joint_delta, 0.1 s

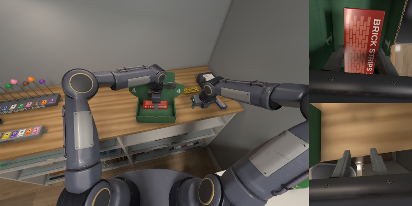R joints 21 23 24 107 -43 42 17, 494 -247 112, 29 2 -96, 16 -99 3, 36. L joints -7 55 35 76 -47 74 -38, 515 -10 101, 0 0 -100, -100 3 0, 57. Torso joints 483. Base. Head 0 50. Camera 50 -1 673, 64 0 -77, 0 -100 0

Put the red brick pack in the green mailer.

R500501500499500500500500 L504513490510491477506496 B500500500
